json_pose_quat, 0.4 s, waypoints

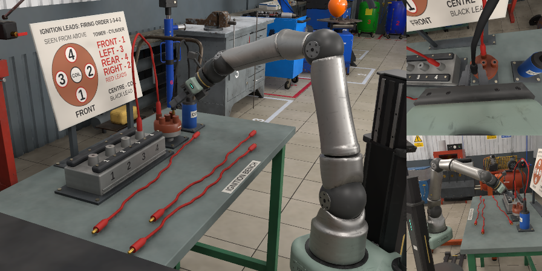R 250 -580 974, 56 -52 -64, -74 -66 -11, 15. Base. Camera 832 754 1397, -43 -83 -35, -89 46 0
{"arm": {"position": [0.250, -0.580, 0.974], "rotation": [0.125, 0.818, -0.392, 0.402], "gripper": 0.015}, "base": [0.000, 0.000, 0.000]}

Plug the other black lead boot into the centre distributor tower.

{"arm": {"position": [0.258, -0.619, 0.968], "rotation": [0.178, 0.822, -0.374, 0.391], "gripper": 0.000}}
